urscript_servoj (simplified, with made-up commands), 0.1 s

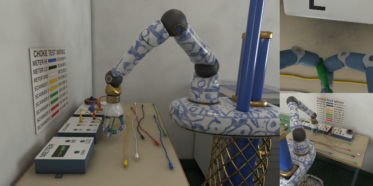R joints -49 55 -44 107 61 43 83, 501 131 828, 3 4 -100, -41 -91 -5, 6, tips 0 -19 129, 6 2 127, -6 4 128. Torso joints 568. Base. Camera 413 1010 1210, -3 -98 -21, -100 3 3
servoj([-0.8569, 0.9562, -0.7705, 1.8675, 1.0619, 0.7459, 1.4507])
rq_move(244)
set_thumb([0.000, -0.019, 0.129])
set_index([0.006, 0.002, 0.127])
set_middle([-0.006, 0.004, 0.128])
set_torso([0.568])
set_base([0.000, 0.000, 0.0000])

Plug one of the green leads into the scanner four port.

servoj([-0.8616, 0.9492, -0.7781, 1.8677, 1.0521, 0.7542, 1.4581])
rq_move(248)
set_thumb([0.000, -0.006, 0.124])
set_index([-0.010, -0.005, 0.116])
set_middle([0.010, -0.006, 0.116])
